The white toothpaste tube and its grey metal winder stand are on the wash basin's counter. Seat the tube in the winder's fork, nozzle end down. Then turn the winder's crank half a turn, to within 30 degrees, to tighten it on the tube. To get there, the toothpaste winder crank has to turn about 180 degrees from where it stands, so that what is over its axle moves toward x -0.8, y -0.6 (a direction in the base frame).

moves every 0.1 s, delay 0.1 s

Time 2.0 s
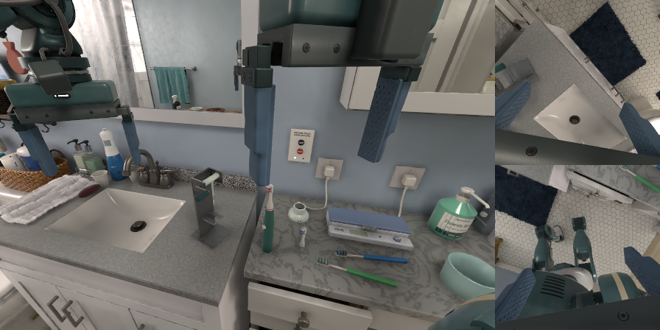C527 R515522295500600501594500535110e588490295 L437540328500600499406500465110e403499263

hold
R500502500 L500502500
R500506500e500506500 L500506500e500506500
R500511500e500512500 L500511500e500512500
R500517500e500518500 L500517500e500518500
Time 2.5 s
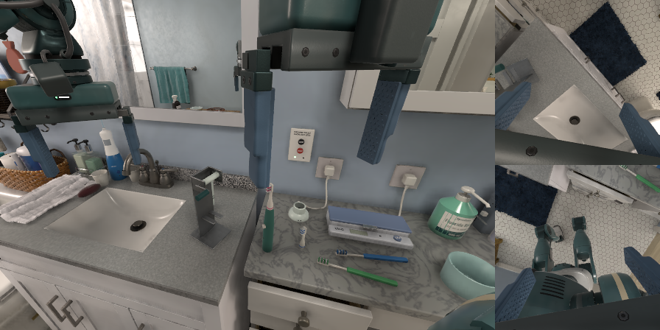C527 R515523295500600501594500535110e588490296 L437541328500600499407500465110e403498263

R500522500e500521500 L500522500e500521500
R500527500e501524501 L500527500e499524500
R500526500e501524501 L500526500e499523500
R500524500e501523501 L500524500e499523500
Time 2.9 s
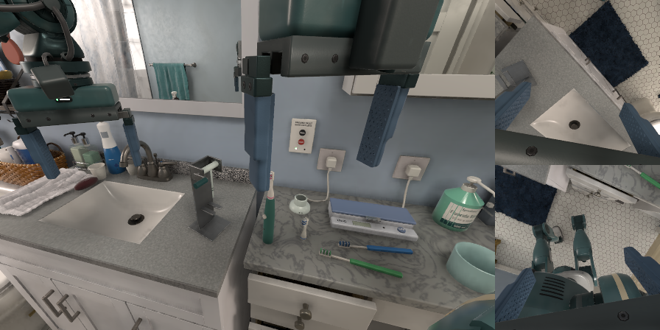C527 R515524295500600501594500535110e588489296 L437542328500600499407500464110e403498263

R500522500e500522500 L500522500e499522500
R500520500e500521500 L500521500e500521500
R500520500e500520500 L500520500e500520500
R500520500e500520500 L500520500e500520500
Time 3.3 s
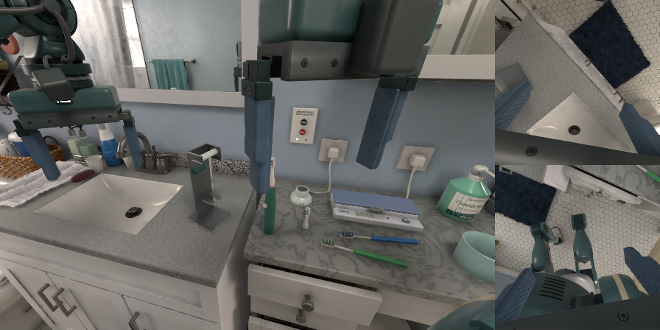C527 R515524295500600501594500535110e588490296 L437542328500600499407500464110e403498263

R500521500e500521500 L500521500e500521500
R500521500e500521500 L500522500e500522500
R500520500e500521499 L500520500e501521500
R500521500e500521500 L500521500e500521500
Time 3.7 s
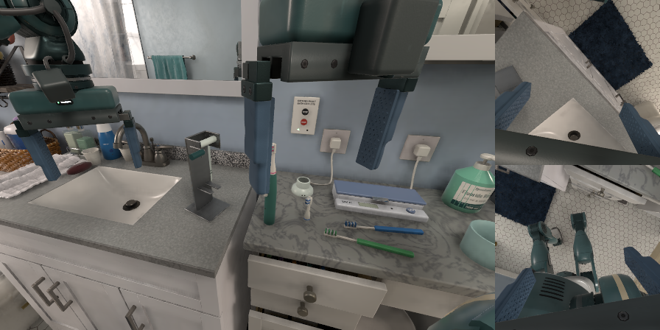C527 R515524295500600501594500535110e588490296 L437542328500600499407500465110e403498263

R500521500e500521500 L500520500e500521500
R500521500e500521500 L500521500e500521500
R500520500e500521500 L500520500e500521500
R500520500e500521500 L500520500e501521500
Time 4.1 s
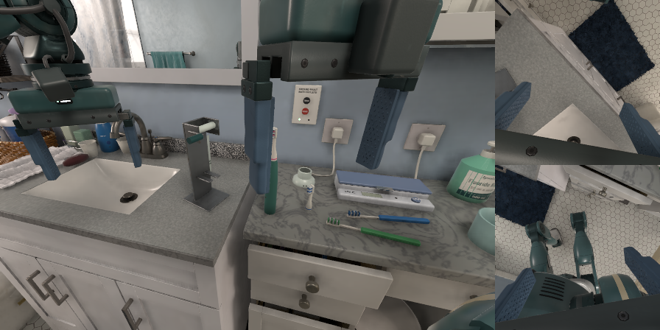C527 R515524295500600501594500535110e588490296 L437542328500600499407500464110e403498263

R500519500e499521500 L500520500e501521500
R500517500e499520499 L500518500e502520500
R500513500e499516498 L500512500e502516500
R500507500e499509499 L500506500e501509500
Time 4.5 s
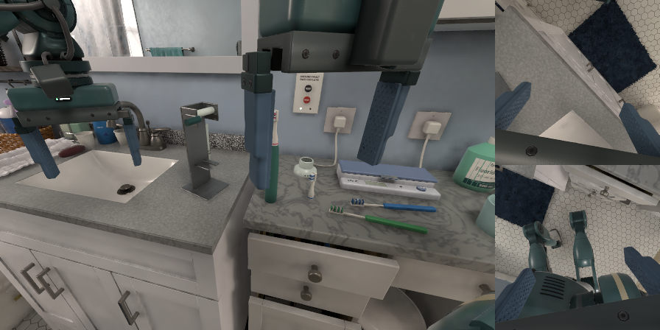C527 R515523295500600501594500535110e588490296 L437541328500600499406500465110e403498263

hold
hold
hold
hold
L502504506500495495460
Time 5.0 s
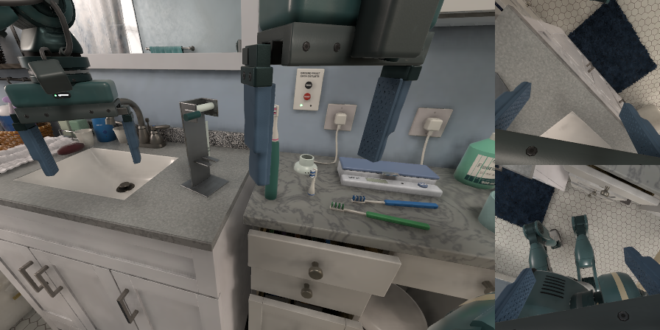C527 R515522295500600501594500535110e587490296 L437540328500600499406500465110e404499263

L505507514499490490460
L507511523498484484460
L509513529498479479463
L508513531498477476500
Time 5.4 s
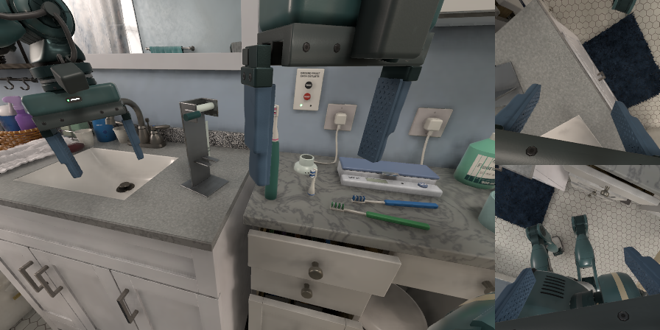C527 R515522295500600501594500535110e587490296 L439543335517598499415514449083e403503266

L507513531498476475500
L506512530498476475500
L504511530497476474500
L503510529497477474500e489524504
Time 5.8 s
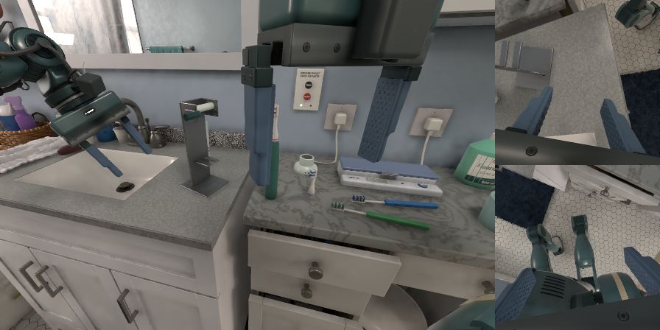C527 R515522295500600501594500535110e588490296 L442549348550586507448537423060e400513272

L503511529497476475500
L503510529497476476500
L504510529496476475500
L505510530496477475500
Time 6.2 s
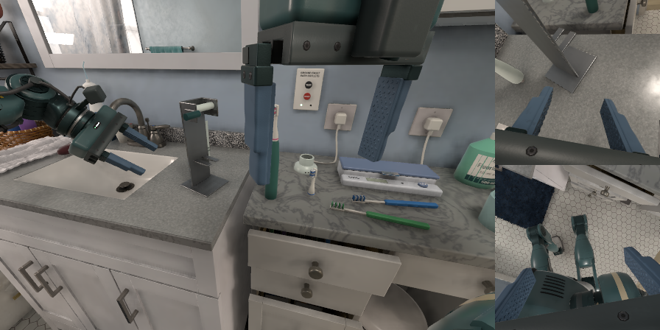C527 R515522295500600501594500535110e588490296 L444552360573564524492543410060e395524273

L507511530496476476500
L508511531496475476500
L509512532496475476500
L511512533496475477500
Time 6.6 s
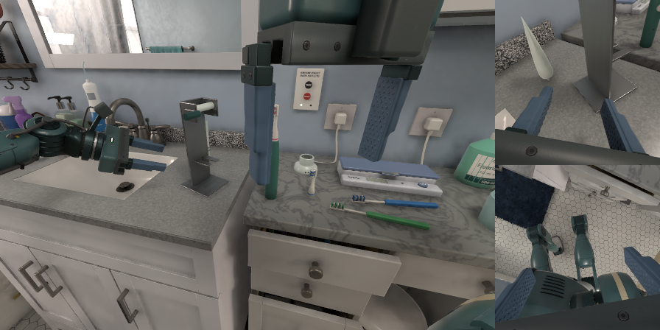C527 R515522295500600501594500535110e587490296 L447557373579538548538531413060e392535273

L514512533496475478500
L514511530497477480500
L512510526498481483500
L509508519499486488500
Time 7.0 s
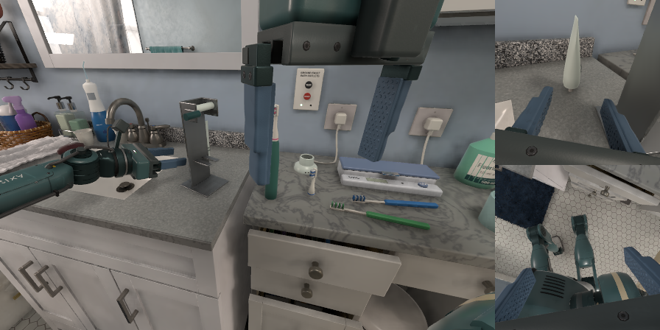C527 R515522295500600501594500535110e587490296 L452561386567519571571508431060e393544275

L506505512499491493500
L503502506500495497500
L501501502500498499500
L500500500
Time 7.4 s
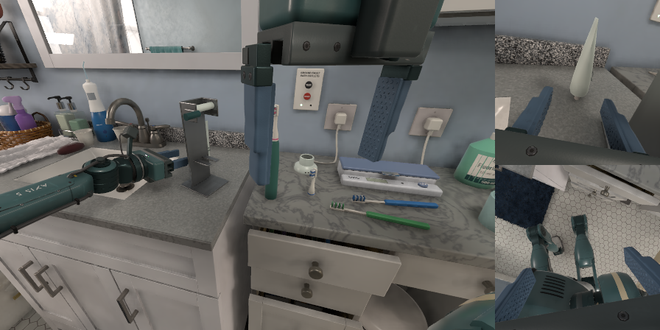C527 R515522295500600501594500535110e587490296 L454563391560514579580500439060e396549278

hold
hold
L500500500
L504499504500500500495
L511498511500500499500
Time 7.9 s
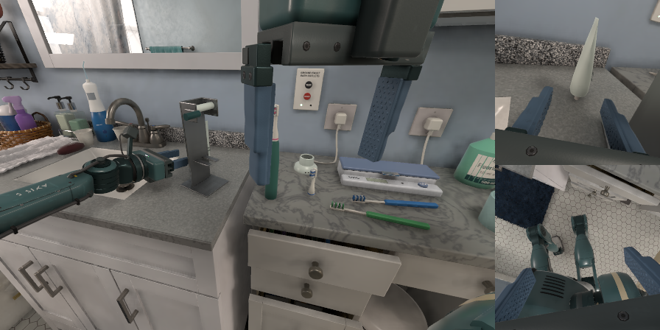C527 R515522295500600501594500535110e587490296 L454563391560514579580500439060e396549278

L517498517
L519499520499499499495
L519500521
L518501520500500500495
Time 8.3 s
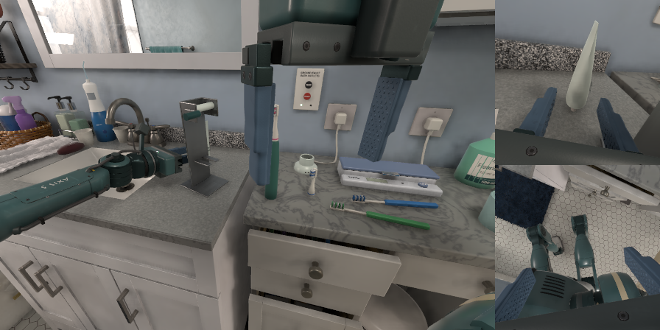C527 R515522295500600501594500535110e587490296 L460563397560514579580499440050e404549283

L514502518
L511501515500499500497
L507501510500499500500
hold
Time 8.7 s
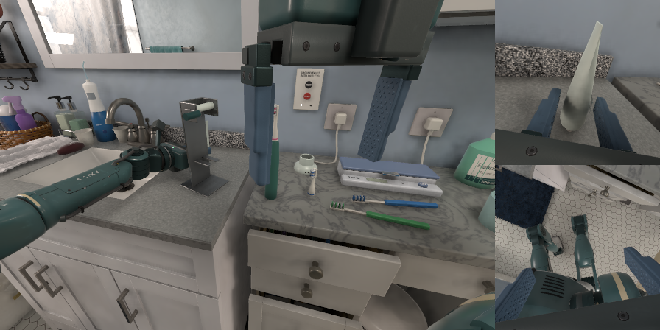C527 R515522295500600501594500535110e587490296 L466563405560514579580498440042e416551289

hold
hold
L501500500500500500495
L500500500
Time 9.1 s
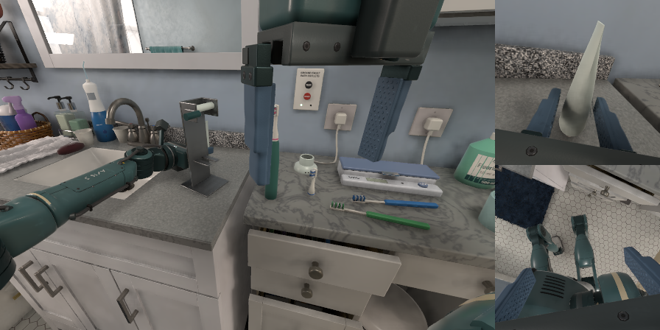C527 R515522295500600501594500535110e587490296 L467564406559514579580498440042e418551290

L500500500500500500495
hold
L500500500500500500495
hold
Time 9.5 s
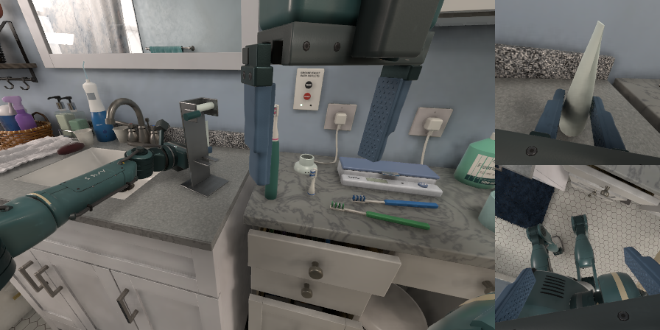C527 R515522295500600501594500535110e587490296 L467564406559514579580498440032e418551290

L500500500500500500495
hold
hold
hold
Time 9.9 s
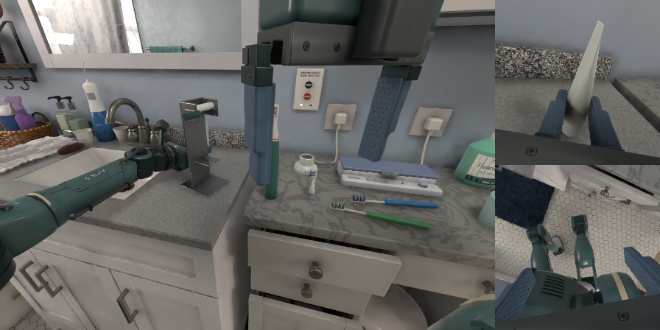C527 R515522295500600501594500535110e587490296 L467564406559514579580498440026e418551290

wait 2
L498490498
L495480494e487483496
Re501499501 L486476483e470477488
L478480471e455478478
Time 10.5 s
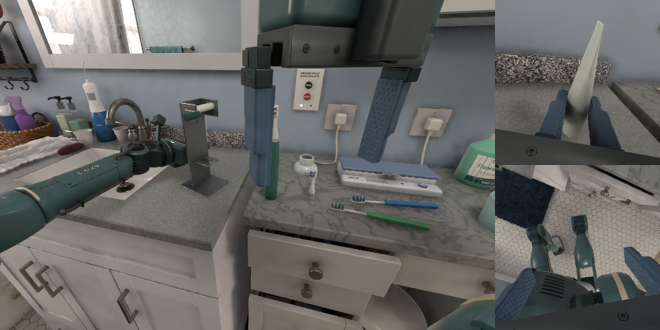C527 R515523295500600501594500535110e588491296 L466559404559514579580498440026e416548289

L473486461e448481469
L474489454500499499500
L479494449500498499500
L486497446500498500500
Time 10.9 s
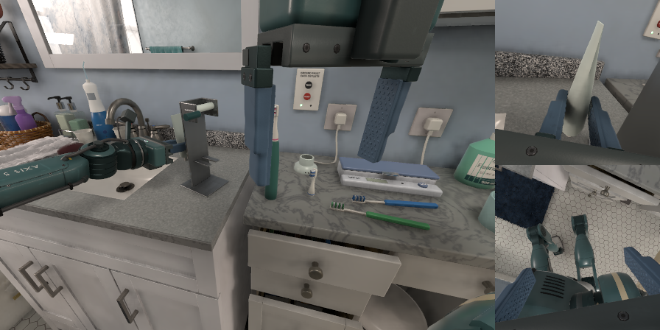C527 R515522295500600500594500535110e588490296 L455553387558514580581498441026e396539277

L496499445500497500500
L506499447500496500500
L521500453499496500500
L534500460500497500500
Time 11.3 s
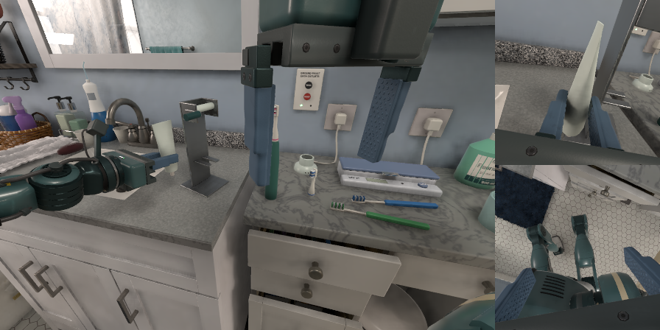C527 R515522295500600500594500535110e588490296 L455552365554514583584498446026e382533261

L542500466500497500500
L542500473500497501500
L538498486500497501500
L532498499
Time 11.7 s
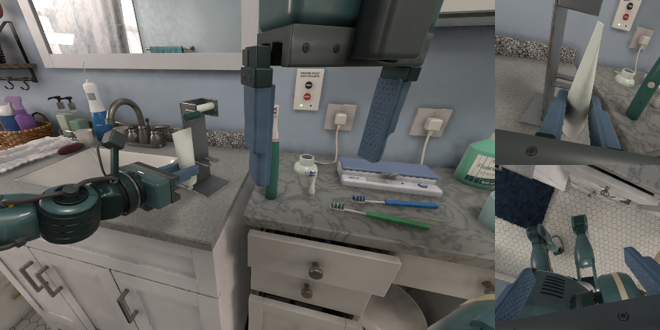C527 R515522295500600501594500535110e587490296 L472552351550514585586498450026e385524262

L524496511
L518495519
L514495524
L513495524
